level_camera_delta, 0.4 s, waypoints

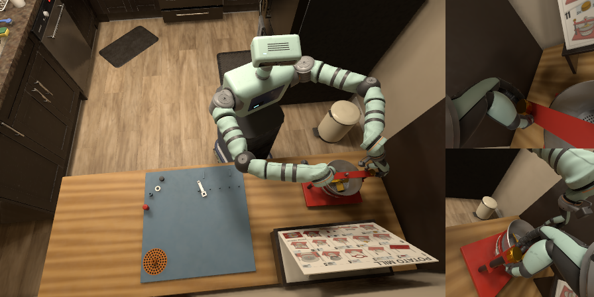R 427 998 332, 0 100 0, 91 0 42, 34, tips 13 16 105, 17 63 106, 3 62 105. L 651 999 352, -1 100 0, -88 -1 47, 34, tips 13 -16 104, 18 -63 105, 4 -62 105. Base. Camera 1207, -1 90 43, 100 1 0

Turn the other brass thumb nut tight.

R502500501500446499499t500500500i500500500m500501500 L500499500501410500499t500501500i500500500m500500500 B500500500
